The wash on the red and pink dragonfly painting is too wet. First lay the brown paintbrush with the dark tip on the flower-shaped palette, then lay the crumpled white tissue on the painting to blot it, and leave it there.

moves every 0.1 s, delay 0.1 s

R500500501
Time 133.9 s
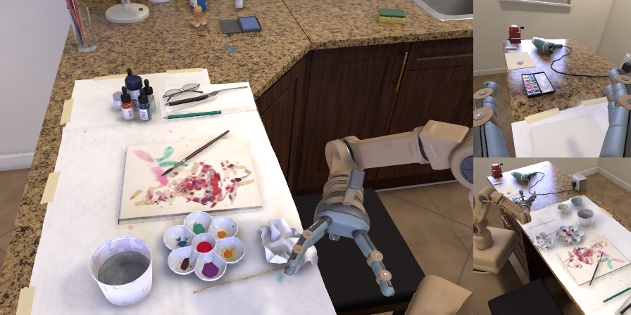C540 R532622338479507402403486520106t500437622i510562623m490562623e582594365

R499500508500503499500t500506500i500494500m500494500
R497501518500506497500t500512500i500489500m500489500
R494502531501511496500i500489500m500489500
R491504541501515494500t500510499i500490499m500490499
R489504547501517493500t500507499i500490499m500490499
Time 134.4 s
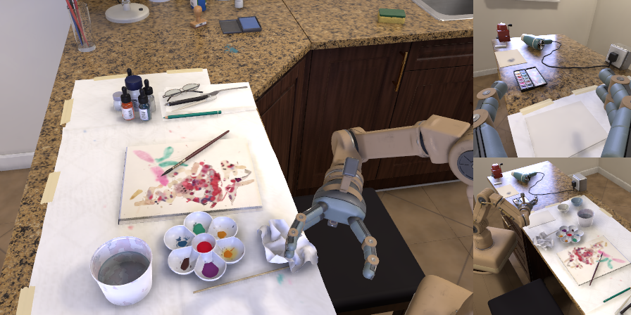C540 R529624353462511408407493537085t500450622i510549623m490549623e583595369

R488504550501519492500t500506500i500489500m500489500
R488505551501520492500t500505500i500488500m500488500
R489505552501520492500t500506500i500488500m500488500
R489505551501521492500t500507500i500488500m500488500
R488507551502522492500t500508500i500488500m500488500
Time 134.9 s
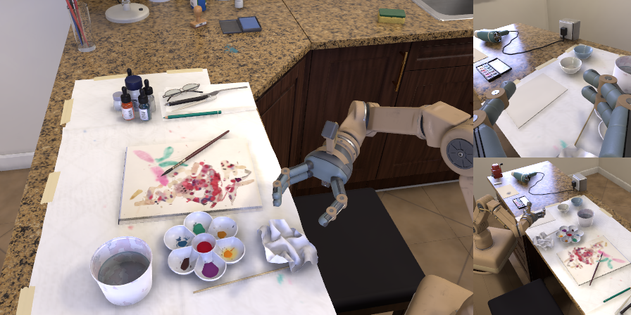C540 R522626378437519425424504565062t500457622i510534623m490534623e585599377

R488508551502523492500t500509500i500488500m500488500
R488509550501525492500t500509500i500495500m500495500
R488511549501526493500t500509500i500495500m500495500
R488512549501526493500t500510500i500497500m500497500
R488513548501527492500t500502499
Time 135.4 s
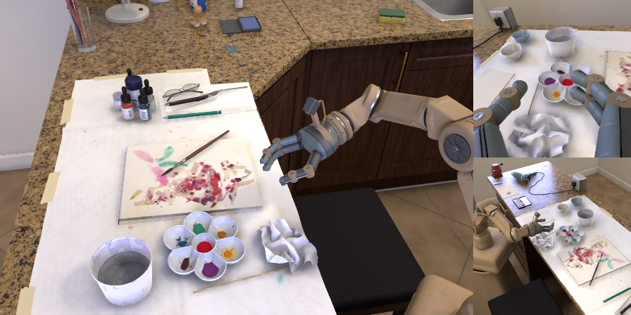C540 R514633407413533464465511593037t500472622i510523623m490523623e587602382

R488513546502527492500t500510498i500490498m500490498
R488513544502527493500t500504500i500499500m500499500
R488514542501528493500t500507499i500495499m500495499
R489516541501528493500t500514497i500492498m500492498
R489516541502527493500t500500501i500503501m500503501
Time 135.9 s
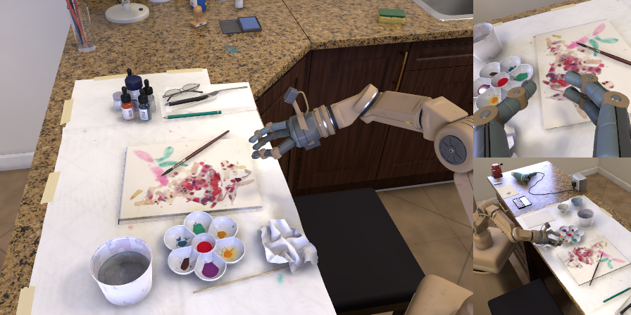C540 R508640429410544504510511599023t500480621i510517622m490517622e585602382

R488516541502527493500i500505501m500505501
R488516541501527493500
R489515539501526493500
R489513536502524494500
R491510530502520496500
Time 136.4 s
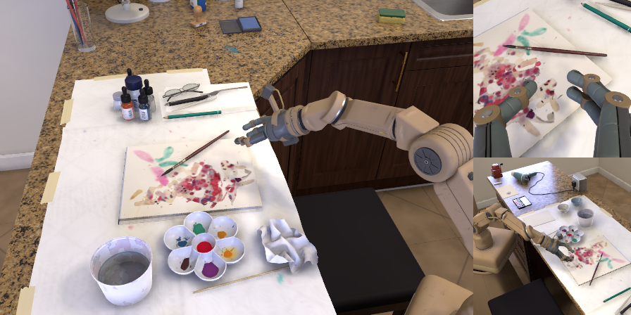C540 R503649451429555544555505584030t500477622i510522623m490522623e575611384

R493507522502515497500
R496504513501509498500
hold
R500500501501501500500
hold
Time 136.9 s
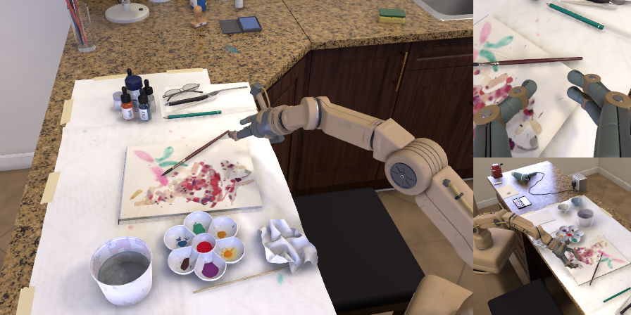C540 R501651457437556554566501575030t500477622i510522623m490522623e571617386

hold
R500501502t500501500
R499506508502500503500
R499511514505500506500
R499515520506500508500
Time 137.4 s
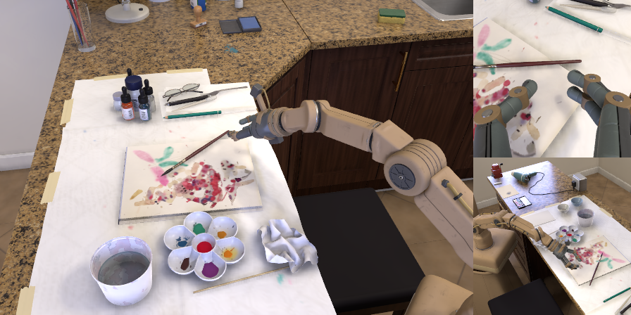C540 R500653460435551556566501575030t500478622i510522623m490522623e571619387

R498518524507499509500
R498519526508500509500
R499519524508500508500
R499518516506500506500
R499516508
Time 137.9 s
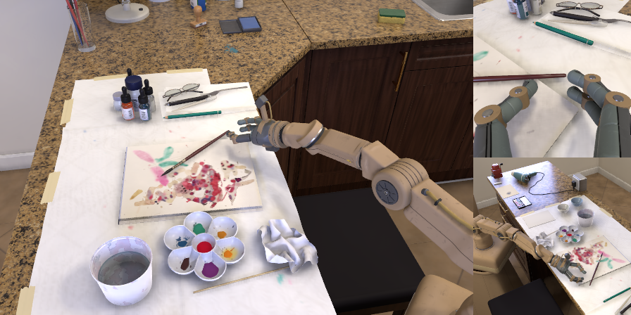C540 R499664472429533562566501575030t500478622i510522623m490522623e571637394

R499514503
R500512502
hold
R500502501
hold
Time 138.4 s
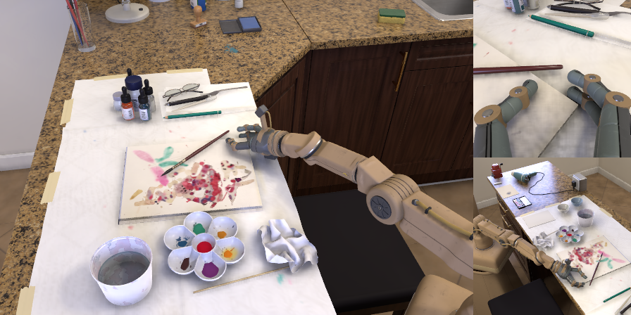C540 R499668472428533562566501575030t500478622i510522623m490522623e570645394

hold
Rm500499500
hold
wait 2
R501499498498500499500
R503499495497499497500
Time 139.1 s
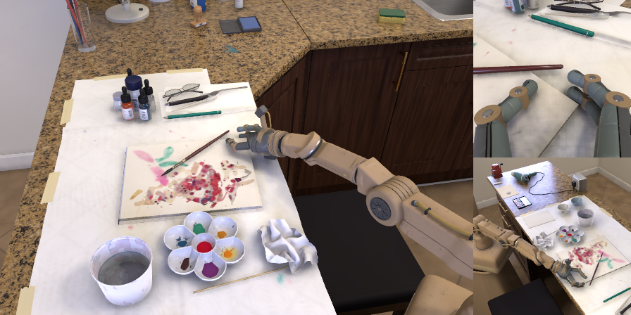C540 R499668472429533562566501575030t500478622i510522623m490522623e570643394

R505499493496499496500
R506499493495499496500
R507499492495498496500
R507499492495498496500
R507500491495499496500
